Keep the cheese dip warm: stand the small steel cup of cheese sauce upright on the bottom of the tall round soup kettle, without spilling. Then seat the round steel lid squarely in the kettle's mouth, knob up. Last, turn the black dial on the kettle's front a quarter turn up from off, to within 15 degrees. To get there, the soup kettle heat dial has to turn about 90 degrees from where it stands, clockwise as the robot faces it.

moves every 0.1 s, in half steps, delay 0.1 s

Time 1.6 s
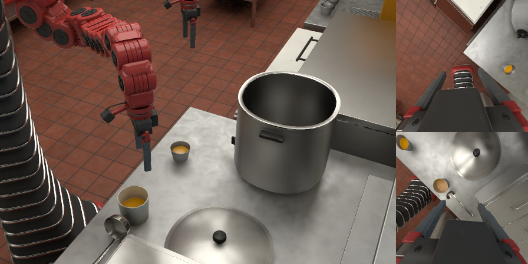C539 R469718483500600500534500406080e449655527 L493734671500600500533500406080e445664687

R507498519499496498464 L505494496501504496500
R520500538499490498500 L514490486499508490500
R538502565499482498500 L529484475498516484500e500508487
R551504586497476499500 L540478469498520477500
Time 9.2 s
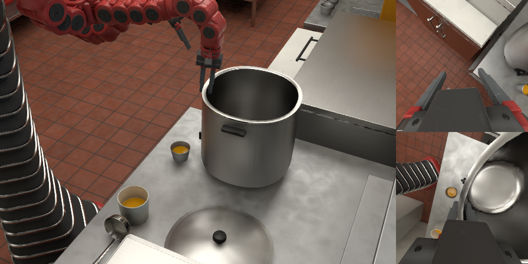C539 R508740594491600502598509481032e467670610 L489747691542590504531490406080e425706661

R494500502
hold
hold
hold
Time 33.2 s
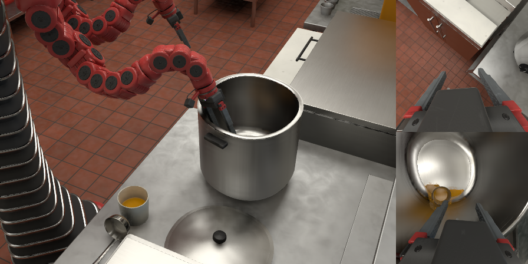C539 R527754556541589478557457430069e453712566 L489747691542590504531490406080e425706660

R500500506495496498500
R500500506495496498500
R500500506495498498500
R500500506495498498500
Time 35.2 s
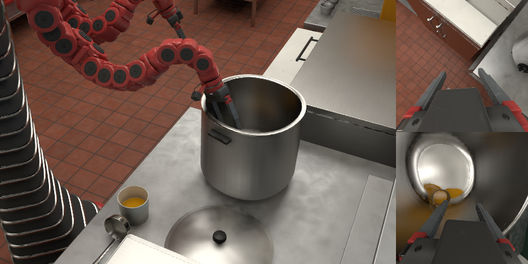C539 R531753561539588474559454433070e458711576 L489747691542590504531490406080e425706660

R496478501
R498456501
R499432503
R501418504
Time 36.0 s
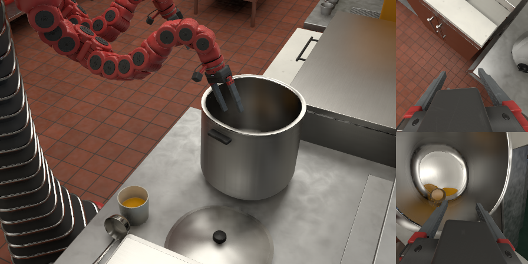C539 R531732561540588474559454433070e462697579 L489747691542590504531490406080e425706660

R498430469507512491500e504448492
R495446443512520485500e494468458
R491464419519528481500e486490431
R490470406520530478500e481502416
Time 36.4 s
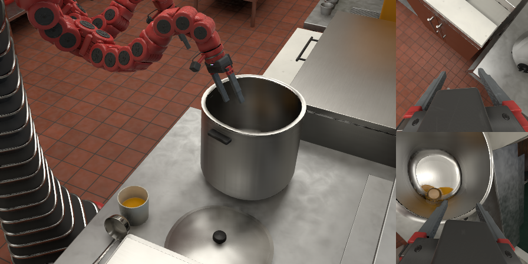C539 R531722553543587475548455425070e461690573 L489747691542590504531490406080e425705660

R489476402521532476500
R487478403520532474500
R483486404522532471500e459514415
R483490404522532471500e454520418
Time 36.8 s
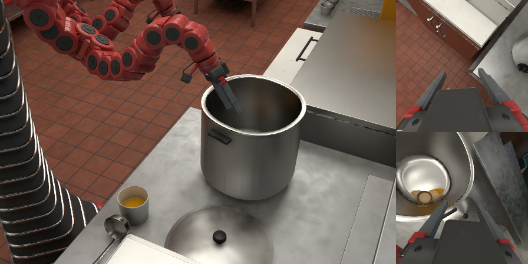C539 R530719538550584477529459413070e457690562 L489747691542590504531490406080e425706660

R480500401520532472500 L496498501
R478512402520532472500
R474520401520532472500e446542432
R470526402520532472500e441550436
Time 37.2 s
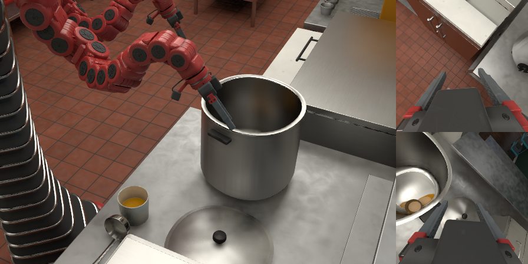C539 R527720520558578476504468406070e449694548 L489747691542590504531490406080e425706660

R468532403519534470500
R466540404518534473500
R464542409517534471500
R463540411517532471500
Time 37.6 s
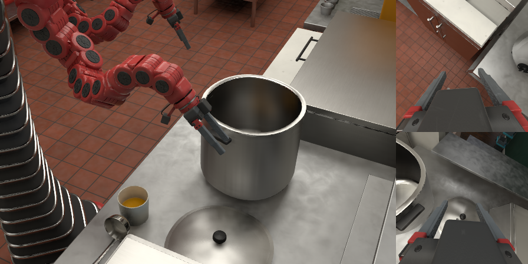C539 R522726503565570472480480404070e439702538 L489747691542590504531490406080e425706661

R461540418515530471500
R463536426514528474500
R470526445510522480500
R477520464505516485500
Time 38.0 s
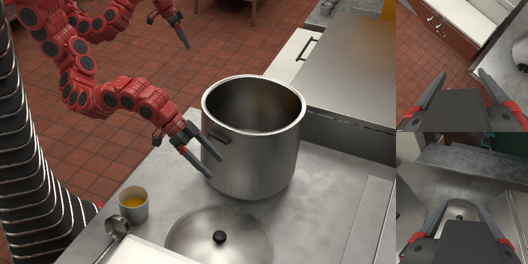C539 R516733489570563466461495408070e428710533 L489747691542590504531490406080e425706661

R485510482
hold
hold
hold
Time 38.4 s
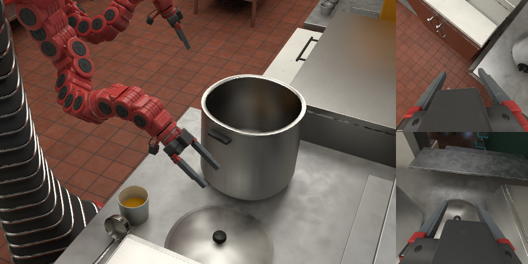C539 R514736485571560464456498410070e425714532 L489747691542590504531490406080e425706661

hold
hold
R499496503
R501496502
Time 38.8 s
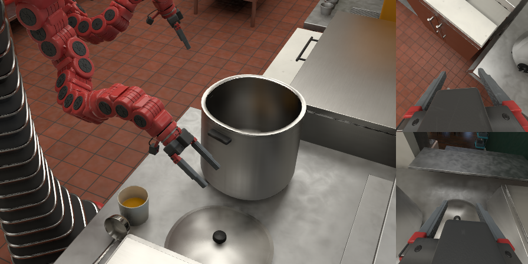C539 R514736485571560464456498410070e425714532 L489747691542590504531490406080e425706661

hold
hold
hold
hold
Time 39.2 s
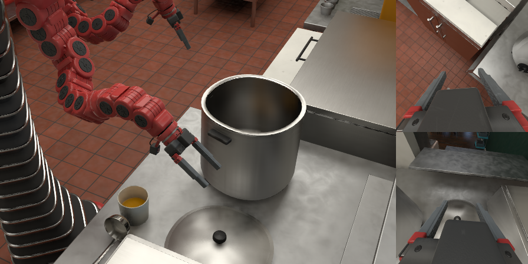C539 R515736485571560464456498410070e425714532 L489747691542590504531490406080e425706661

R496502501 L496502501
R496512501e504520499 L496514501e501514504
R496526501e506534498 L496526501e503530503
R496538501e506548498 L496540501e503544501
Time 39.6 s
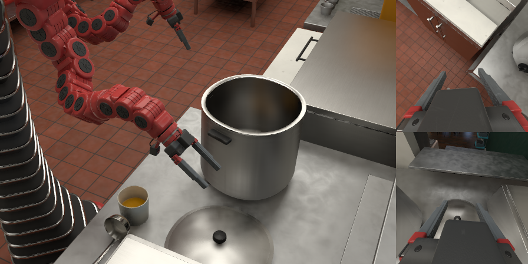C539 R515737485571560464456498410070e425714532 L489748691542590504531490406080e425706661

R499548503e504552501 L498550501e501554504
R499558503e503560501 L498562501e499560504
R496560501e501560502 L496562501e501562502
R496554501e503554503 L496554501e499556503
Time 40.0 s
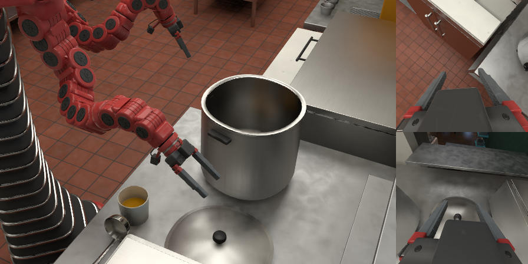C539 R515748485572560464456498410070e425726532 L489760691542590504531490406080e424718660

R496552501e503552501 L498550501e501554504
R498560501e505556502 L498554501e502556506
R498552501e504556501 L498554501e501558504
R498550501e504556501 L496554501e501558502
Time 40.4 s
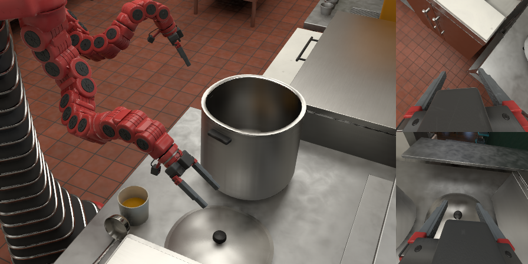C539 R515758485571560464456498410070e425736532 L489769691542590504531490406080e424727661

R496552501e503556501 L496554501e501558502
R496552501e503556501 L496554501e501558502
R496554501e503558501 L496554501e501558502
R498552501e504558501 L498554501e501558502
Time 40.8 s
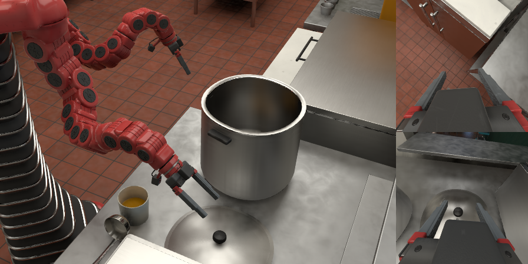C539 R515767485571560464456498410070e425743532 L489778691542590504531490406080e424735661

R498552501e502558499 L498554501e503558501
R496550501e503554501 L498550501e501554504
R496552501e503554501 L498552501e501554504
R498558501e505554502 L499552503e502554506
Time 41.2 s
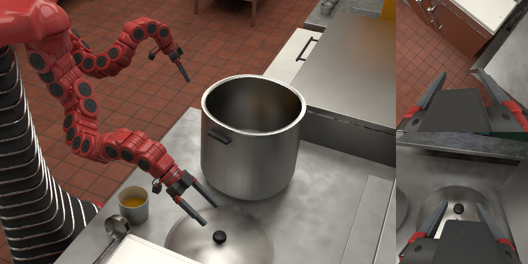C539 R515776485572560464456498410070e425753532 L489787691542590505531490406080e424745660

R498546501e504548501 L496548501e501552504
R498534501e504540501 L496536501e501542502
R496522501e504532499 L496524501e505530502
Re502520499 Le505518502
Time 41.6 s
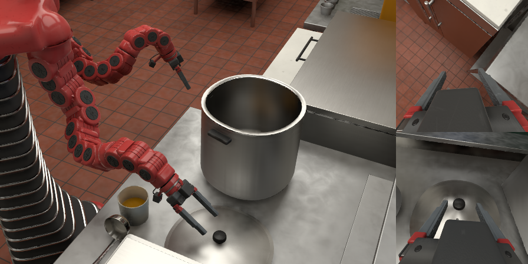C539 R515785485571560464456498410070e425763532 L489796691542590504531490406080e425755661

hold
hold
hold
hold
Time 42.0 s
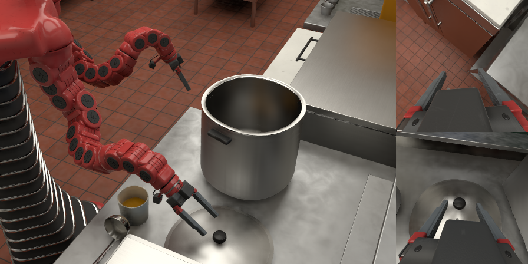C539 R515785485572560464456498410070e425764532 L489797691542590504531490406080e425755661

hold
R506510500502500499500
R515524499504500501500
R526538495
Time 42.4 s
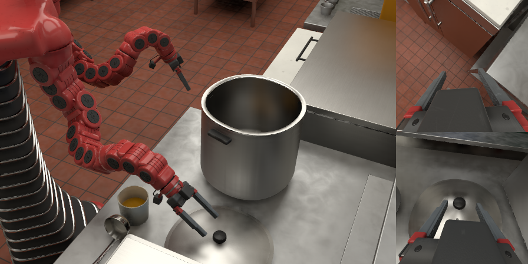C539 R515786485572560464456498410070e425764532 L489797691542590504531490406080e425756661

R530544494505500502500
R531544491
R528538490
R524532490
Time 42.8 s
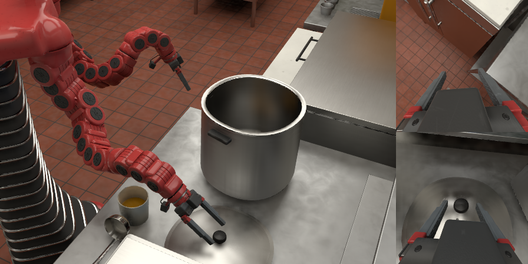C539 R522795483571562466457501410070e434767534 L489797691542590504531490406080e425756661

R520522491
R511514494
hold
hold
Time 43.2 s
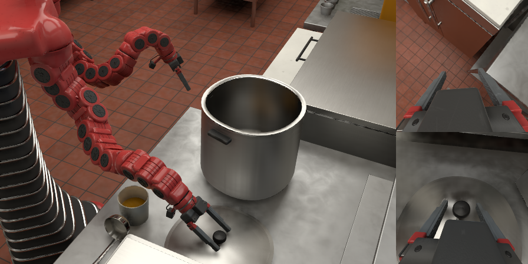C539 R525798482571562466457501410070e438767535 L489797691542590504531490406080e425756660

R496500501500500500460
R496498501500500500460
R496498501500500500460
R496498501500500500460
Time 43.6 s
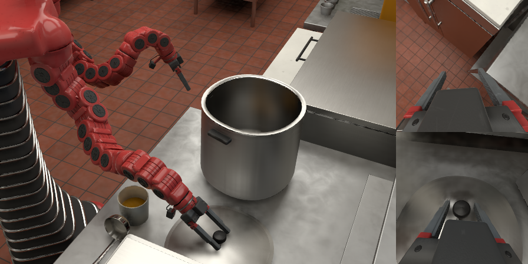C539 R525798482571562466457500410045e438768535 L489797691542590504531490406080e425756661

R498498501500500500460
R498498501500500500490
R498498501500500500490
R498498501500500500490
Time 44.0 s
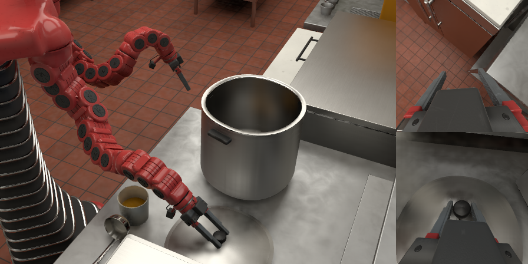C539 R525798482571562466457500410044e438767535 L489797691542590504531490406080e425756661

hold
hold
hold
L498498501
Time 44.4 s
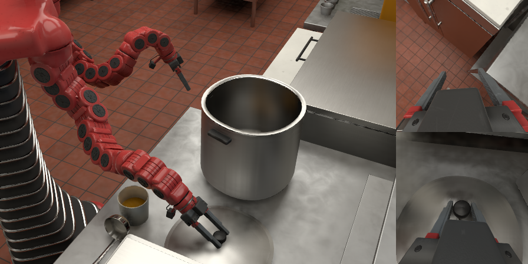C539 R525798482571562466457500410044e438767535 L489797691542590504531490406080e425756661

hold
hold
R496480501
R496460501
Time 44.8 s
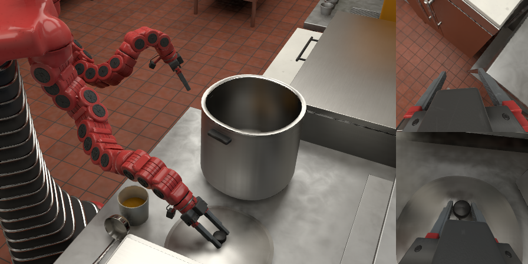C539 R525798482571562466456500410044e438767535 L489797691542590504531490406080e425756661

R494428502
R494400500
R487372500499502496500
R482358498
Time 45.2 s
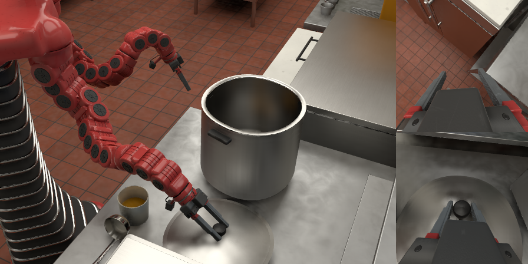C539 R524788482570563466457500410044e438762534 L489797691542590504531490406080e425756661

R480350497
R477352495497502499500
R477348495497504499500
R478350499
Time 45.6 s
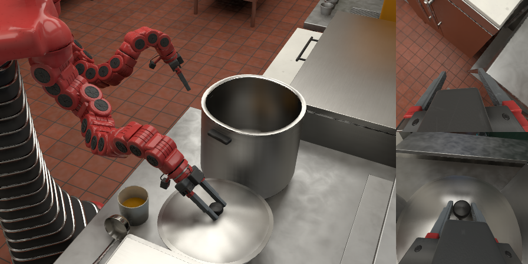C539 R520761481569563465455500411044e439744531 L489797691542590504531490406080e425756661

R480348498
R478350499499502496500
R478350497
R478352504497504497500
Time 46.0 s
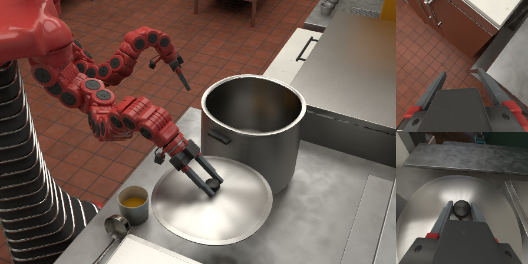C539 R517740481569563465454501411044e442731532 L489797691542590504531490406080e425756661

R486366515497504497500
R498390537497506499500
R517426568499506498500
R532456597499506498500e540482577
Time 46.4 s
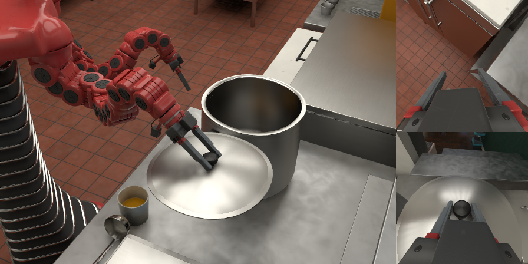C539 R516718486568563462451500413044e448711537 L489797691542590504531490406080e425756661

R545480618499506498500e546500600
R551490626499506498500e547506611
R550494631499508498500e551508616
R550494631499508498500e552506617
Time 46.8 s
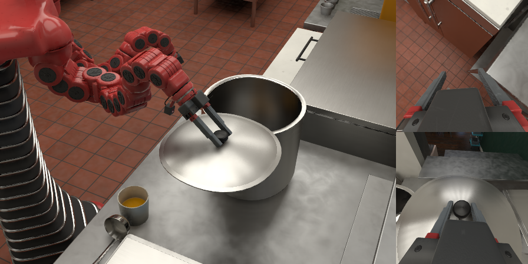C539 R524716504567562459448500415044e454712550 L489797691542590504531490406080e425755661

R550492631499508498500e553502621
R550492631500506500500e549496627
R550492631500506500500e545488639
R549492629500506500500e538480646
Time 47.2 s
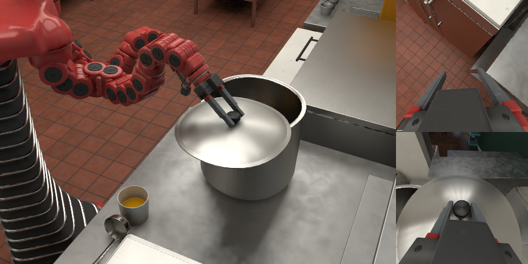C539 R533717526565562456444500417044e463713570 L489797691542590504531490406080e425755660

R548492630499508498500e531482644
R546494632499508498500
R546494632499508498500
R549494627500506500500
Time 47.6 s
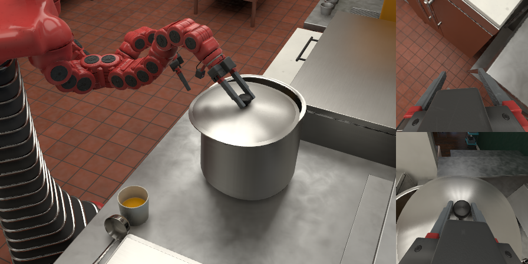C539 R542716548563562453440501420044e469710595 L489797691542590504531490406080e425755660

R543498612500504500500
R532498592499504498500
R517510560
R505520528
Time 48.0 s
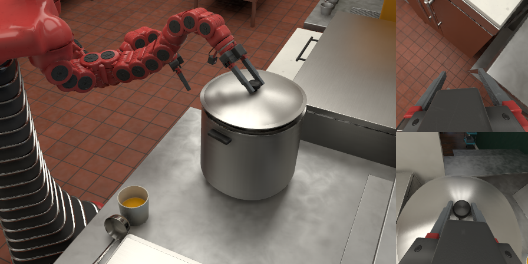C539 R551718569561562450437500423044e473708614 L489797691542590504531490406080e425755660

R498518507
hold
hold
hold
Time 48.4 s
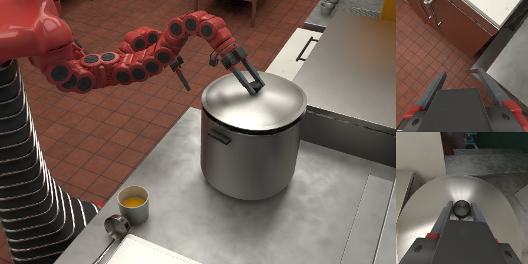C539 R551721569561562451437501423044e473711614 L489797690542590504531490406080e425755660

hold
R496494501
R497498503
R498506507
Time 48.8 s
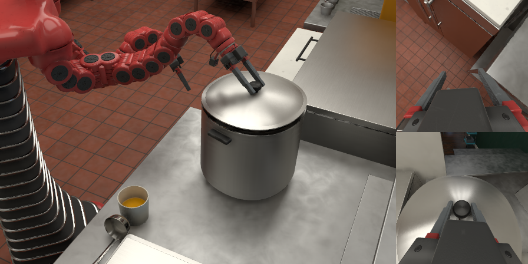C539 R551720569561562451437501422044e473711614 L489797691542590504531490406080e425755660

R499514509
R499516509
R498516505
R497514503
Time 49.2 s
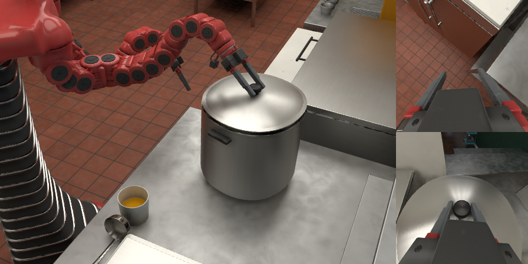C539 R552724571561562450437501422044e474714614 L489797691542590504531490406080e425755660

R494510502
hold
hold
hold
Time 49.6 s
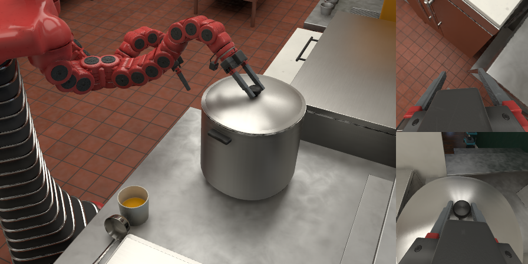C539 R551725571562561450437501422044e474716614 L489797691542590504531490406080e425755660

hold
hold
hold
R497502499501500502520
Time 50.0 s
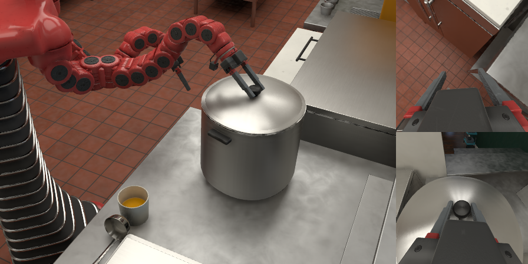C539 R551725571562561450437501422044e474716614 L489797691542590504531490406080e425755660

R498496501
R493480505
R485460512500500500517
R476446515501498497500
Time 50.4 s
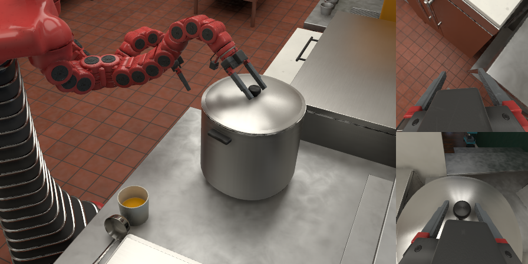C539 R551724571561562450437500422070e474715614 L489797691542590504531490406080e425755660

R475442513503494497500
R483448500507486491500e481472483 Le503502503
R493458486510476486500e472480457 Le501502502
R495466479511466483500
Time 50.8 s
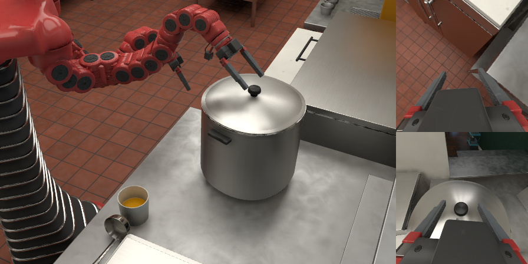C539 R548715573566561455441504419080e472709615 L489797691542590504531490406080e425755660

R486468477507462483500e462516405
R471472476501458485500e458528381
R457476475500458487500e452534351
R442488474502460493500e449528325
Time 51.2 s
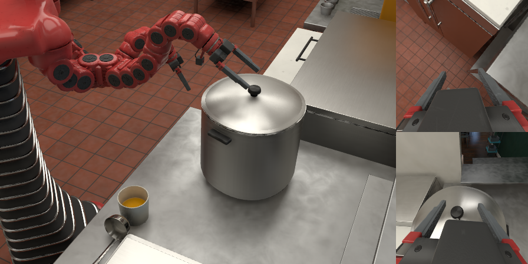C539 R544709568581554477465512407080e462712593 L489797691542590504531490406080e425755660

R429496472506462498500e441518313
R416506472507462502500e429510315
R396518475509462507500e416504320
R380530485508462512500e409502331
